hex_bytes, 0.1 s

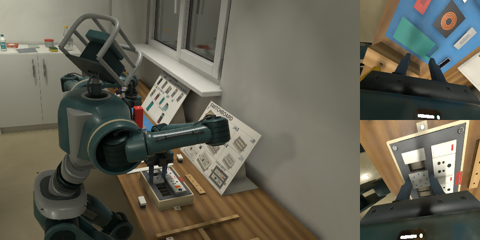R -29 757 1181, 0 100 0, 91 0 42, 44. L -204 697 1635, 0 100 0, 66 0 75, 48. Base. Camera 814, 3 38 92, 100 -9 0

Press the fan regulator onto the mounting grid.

800800800800800800B3880080080080080080090A800800800
